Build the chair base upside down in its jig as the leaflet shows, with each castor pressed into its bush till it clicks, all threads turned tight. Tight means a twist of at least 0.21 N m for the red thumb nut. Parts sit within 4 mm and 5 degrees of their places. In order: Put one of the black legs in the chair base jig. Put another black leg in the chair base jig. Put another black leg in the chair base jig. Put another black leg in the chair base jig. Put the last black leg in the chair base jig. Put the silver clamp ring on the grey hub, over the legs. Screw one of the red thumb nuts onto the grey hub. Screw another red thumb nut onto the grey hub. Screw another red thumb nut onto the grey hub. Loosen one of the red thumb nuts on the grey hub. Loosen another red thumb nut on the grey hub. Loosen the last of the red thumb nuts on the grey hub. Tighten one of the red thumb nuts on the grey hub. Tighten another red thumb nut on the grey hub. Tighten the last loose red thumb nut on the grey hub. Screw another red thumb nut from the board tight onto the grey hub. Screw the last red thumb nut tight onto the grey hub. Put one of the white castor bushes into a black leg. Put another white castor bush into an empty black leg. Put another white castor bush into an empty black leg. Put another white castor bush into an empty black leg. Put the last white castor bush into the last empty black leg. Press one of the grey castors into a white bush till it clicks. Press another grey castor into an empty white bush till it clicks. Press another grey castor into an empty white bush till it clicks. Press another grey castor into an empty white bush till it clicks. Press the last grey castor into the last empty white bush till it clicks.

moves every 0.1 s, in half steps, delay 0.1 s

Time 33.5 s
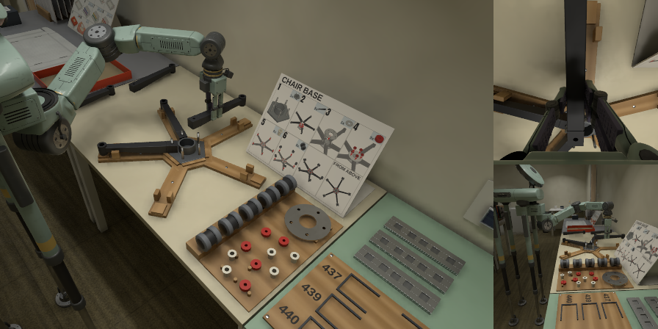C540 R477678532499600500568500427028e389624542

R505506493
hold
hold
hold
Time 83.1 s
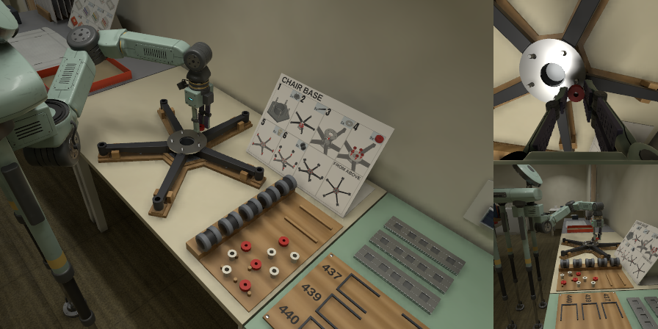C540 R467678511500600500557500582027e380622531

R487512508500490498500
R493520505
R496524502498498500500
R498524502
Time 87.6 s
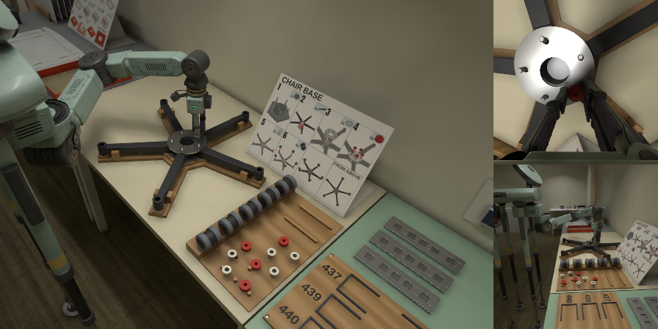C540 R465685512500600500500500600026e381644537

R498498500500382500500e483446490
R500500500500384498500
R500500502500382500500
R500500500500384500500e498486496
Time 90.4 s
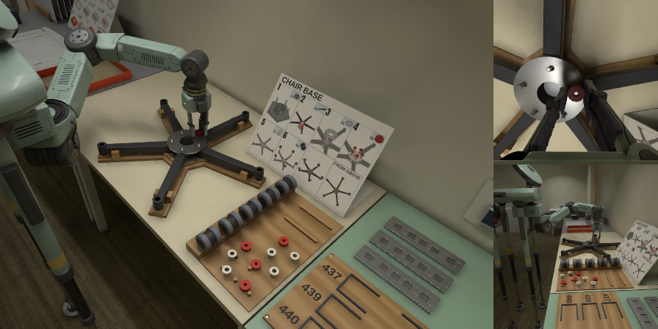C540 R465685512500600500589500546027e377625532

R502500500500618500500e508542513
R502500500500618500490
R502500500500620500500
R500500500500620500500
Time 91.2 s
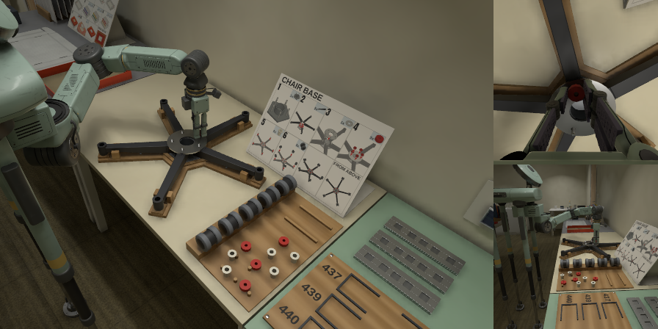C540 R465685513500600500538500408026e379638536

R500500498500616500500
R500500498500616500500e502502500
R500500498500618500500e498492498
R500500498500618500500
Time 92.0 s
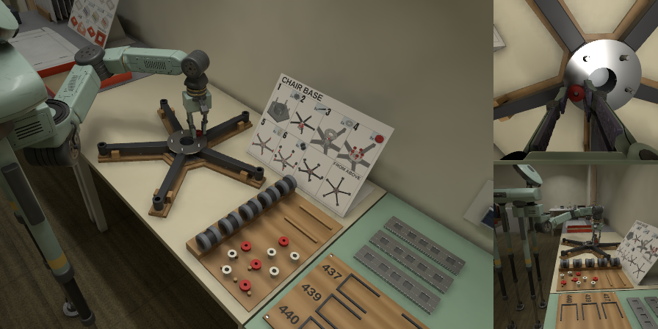C540 R465685513500600500405500470026e379639536

R498500500500616500500e498490498
R498500500500618500500
R498500500500618500500
R498500500500620500500e498500500
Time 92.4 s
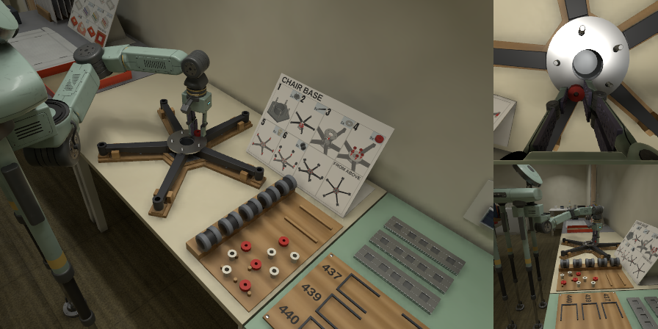C540 R465685512500600500413500550026e379638536

R500500500500618500500e496490498
R500500500500616500500
R500500502500610500500
R500498502500572500500
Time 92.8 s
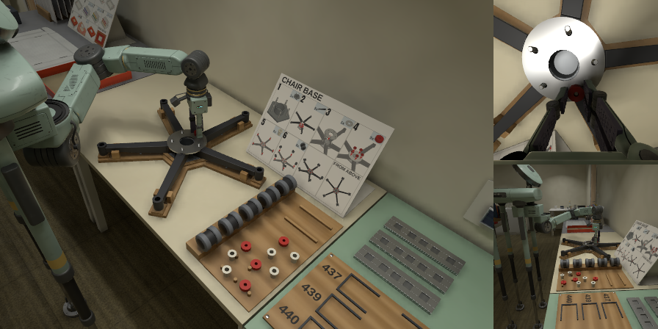C540 R465685512500600500479500598026e379639536

hold
hold
R500498502500500500500
hold
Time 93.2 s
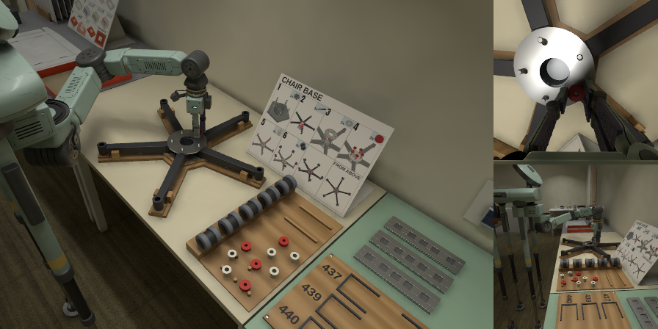C540 R465685512500600500511500599026e380641537

hold
R500498502500452500510
R500498502500406500508
R500498502500382500500
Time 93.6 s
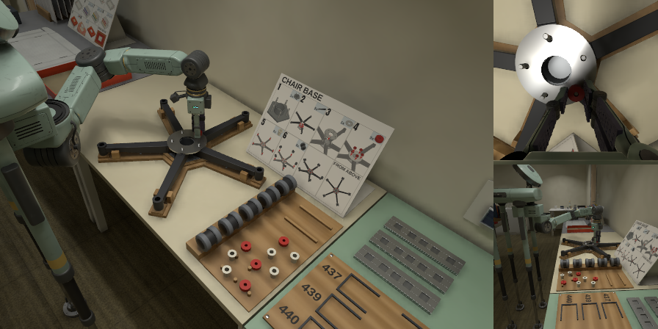C540 R465685512500600500491500600028e380641536

R500500500500382500500
R500500500500380500500
R500500500500382500500
R500500500500382498500
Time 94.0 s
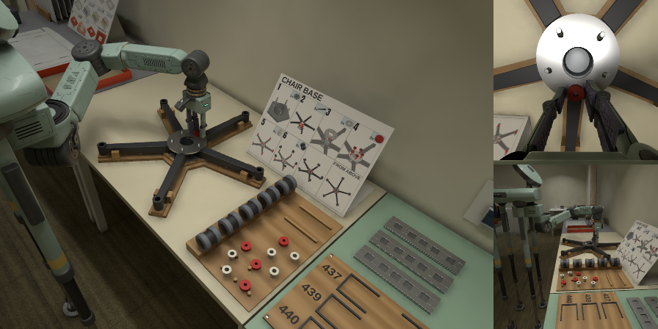C540 R465685512500600500426500568034e378635535

R500500500500382500500
R500500500500382500500
R502500500500382500500
R500500500500380500500e496488496
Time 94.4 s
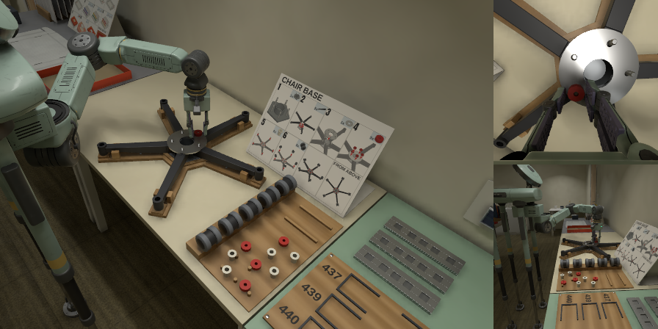C540 R465685513500600500402500480034e377628533

R498500500500384500500
R500500500500382500500e498510504
R500500500500382500500
R500500500500380498500e498506502
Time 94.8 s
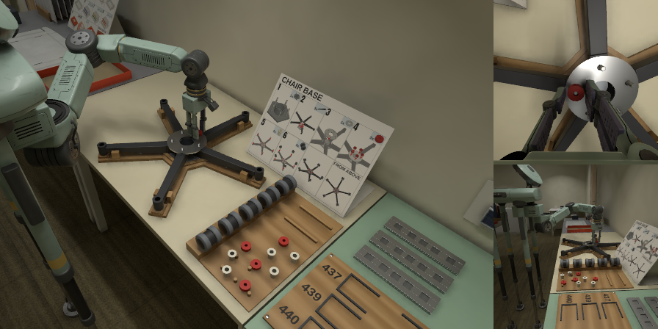C540 R465685513500600500440500420034e377625533

R500500500500384500500e498504502
R500500500500384500500
R500500500500382500500e502500500
R500498500500384500500e500502500
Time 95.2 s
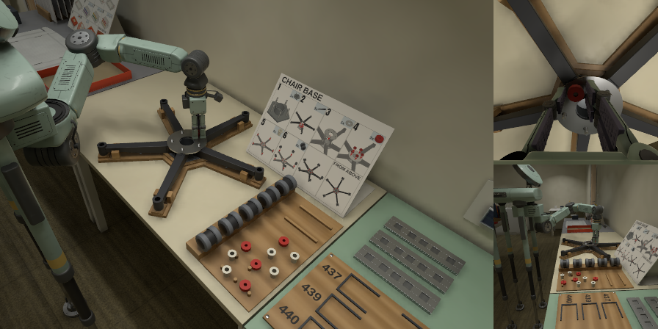C540 R465685513500600500520500402034e377625533

R500502500500384500500e500508502
R500500500500382500500e500500500
R500500498500382500500e500494498
R500500500500384500500e500500500
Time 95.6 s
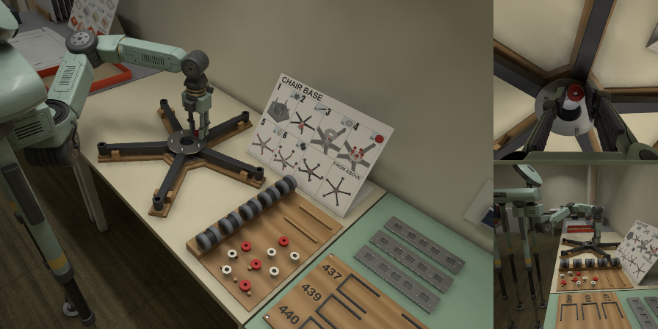C540 R465685512500600500591500458034e377626533

R500500500500382500500e500496498
R500500500500382500500e502510504
R500498500500390500485e500504502
R500500500498430500500
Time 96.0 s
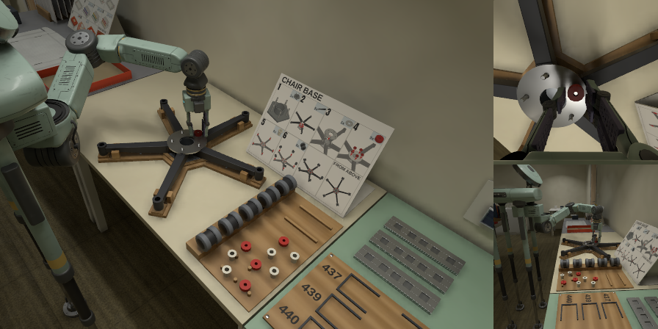C540 R465685512500600500596500529034e377626533

R500500500500480500500
R500500500500544500500
R500500500500590500500
R500500500500614500500
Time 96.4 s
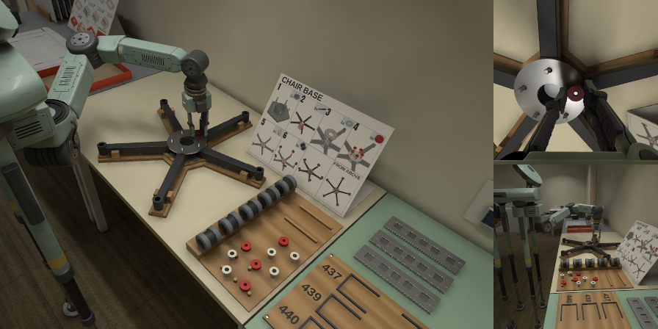C540 R465685512500600500589500547027e377627533

R500500500500618500500
R500500500500618500490e507542511
R500500500500616500500
R500500500500616500500
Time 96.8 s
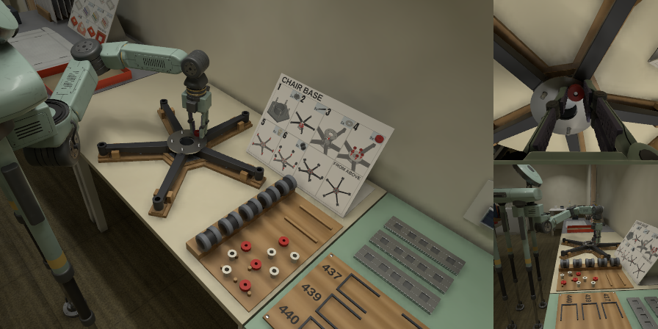C540 R465685512500600500591500458026e378634535

R500500500500618500500
R500500500500618500500e500510502
R500500500500618500500e498494498
R500500500500616500500
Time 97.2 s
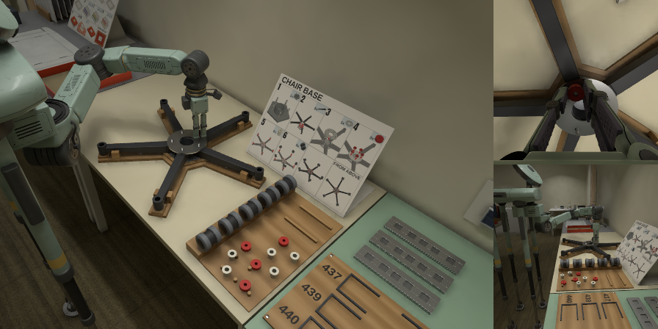C540 R465685513500600500539500408026e379639536

R500500500500620500500e500500500
R500500500500618500500e500490498
R500500500500616500500
R500500500500618500500e502510502
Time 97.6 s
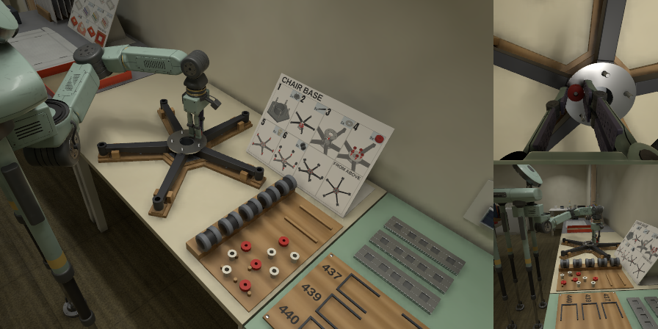C540 R465685513500600500448500414026e379638536

R500500500500616500500e498498500
R500500500500616500500
R500500500500616500500
R500498500500618500500e500494498
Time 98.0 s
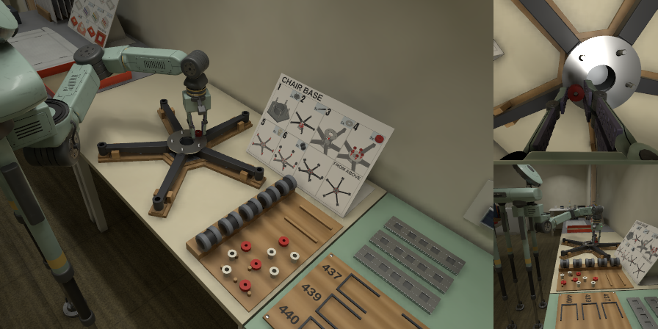C540 R465685512500600500402500480026e379639536

R500498500500616500500e500484496
R500498500500618500500
R500498500500618500500e504500500
R500498500500618500500e502490498
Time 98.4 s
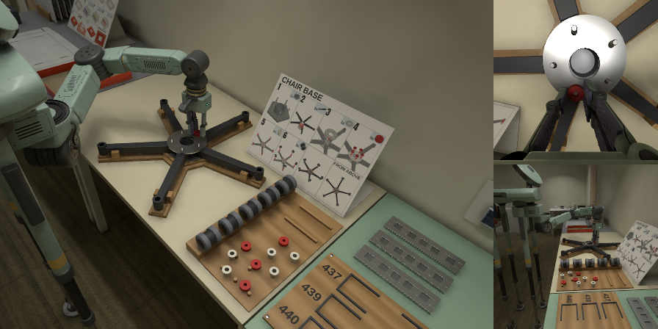C540 R465685512500600500420500560026e379639536

R500498500500616500500
R500498500500618500500
R500498500500610500500
R500498500500570500500
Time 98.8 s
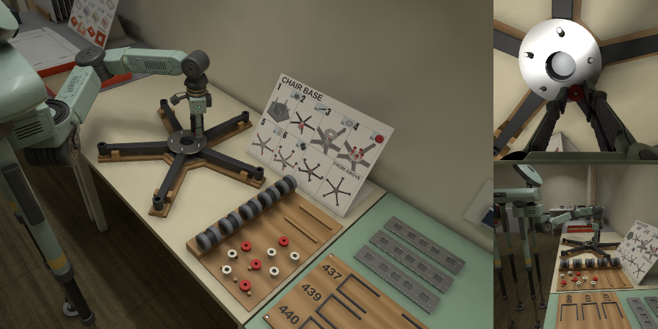C540 R465685512500600500489500599026e379640536

R500498500500530498500
hold
hold
R500498500500500500500
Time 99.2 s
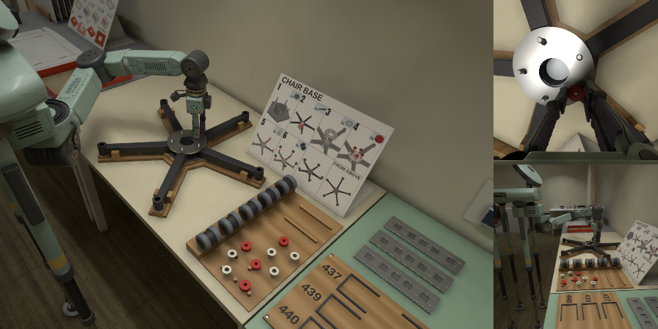C540 R465685512500600500511500599026e380643537

hold
hold
R500496500
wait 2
R500496500500454500510
R500496500500406500508
R500496500500382500500
R500500500500382500500
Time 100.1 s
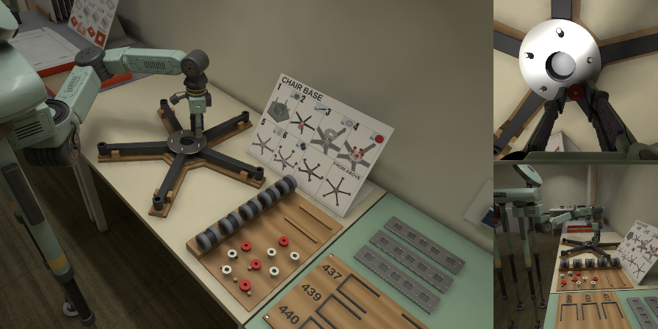C540 R465685512500600500470500595034e379640536

R500502500500382500500
R500500500500382500500
R500500500498380500500
R500500500498382500500
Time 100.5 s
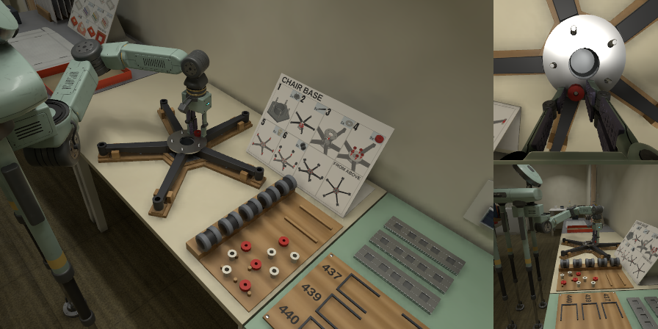C540 R465685512500600500409500542034e378634535

R500500500500382500500
R500500500500382500500e492456487
R500500500500382500500e495476493
R500500500500382500500e498494498
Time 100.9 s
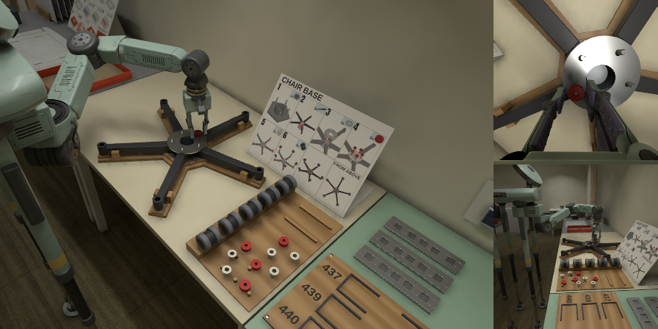C540 R465685512500600500408500461034e377627533

R500500500500382500500e498500500
R500498500500384500500e498504502
R500500500500380500500
R500500500500382500500e500496498
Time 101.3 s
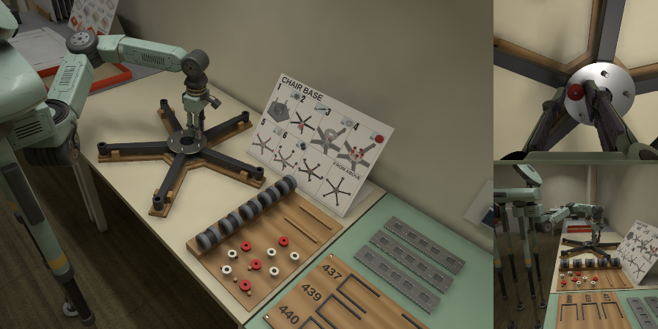C540 R465685512500600500468500405034e377626533

R500500500500384500500e500502500
R500500500500384500500e500502500
R500500500500382500500e500504502
R500500500500380500500
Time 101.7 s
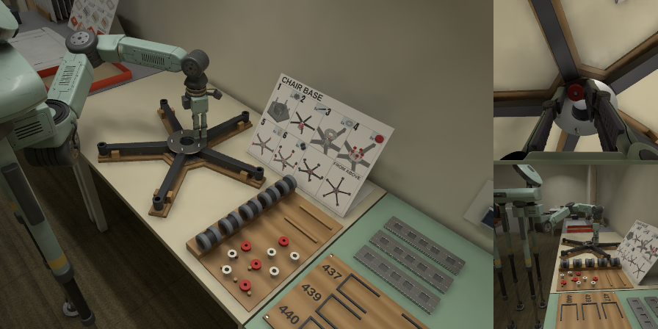C540 R465685513500600500549500413034e377626533

R500500500500384500500e500506502
R500500500500382500500e500502500
R500500500500384500500e502508502
R500500500500382502500e502498500
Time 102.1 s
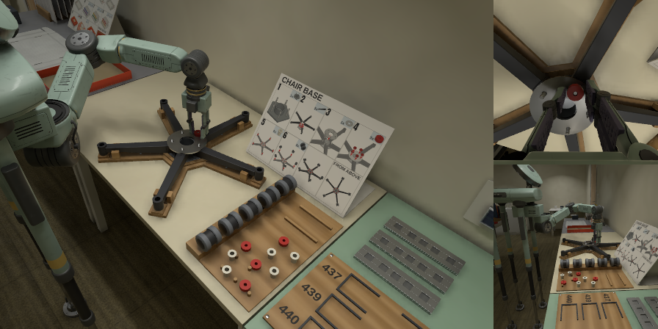C540 R465685512500600500597500477034e377626533

R500500500500382500500
R500500500500390500485e500504502
R500500500500430500500
R500502500498484500500
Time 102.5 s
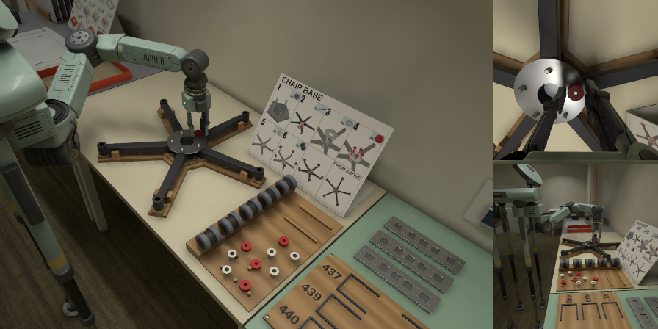C540 R465685512500600500585500553030e377625532

R500500500500544500500e503520506
R500500500500590500500
R500500500500614500500
R500500500500616500490
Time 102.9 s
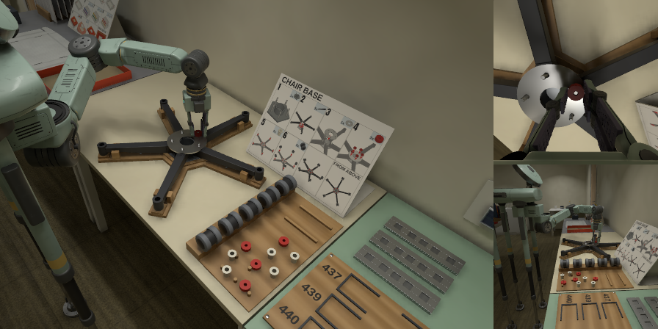C540 R465685512500600500598500518026e378630534

R500500500500616500500
R500500500500616498500
R500500500500616498500e505536507
R502500500500618500500e502514504
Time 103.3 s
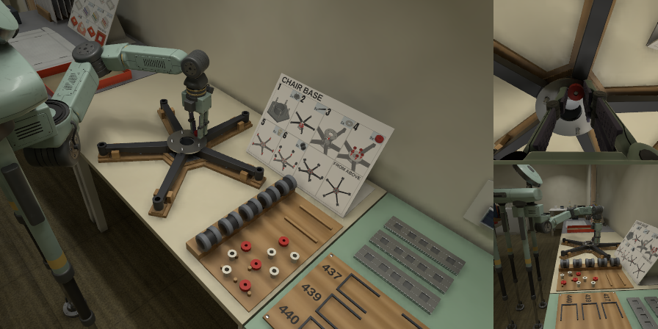C540 R465685512500600500585500448026e379636536

R502498500500616500500e500498500
R502498500500618500500
R502498500500618500500e502508502
R502498500500618500500e500490498
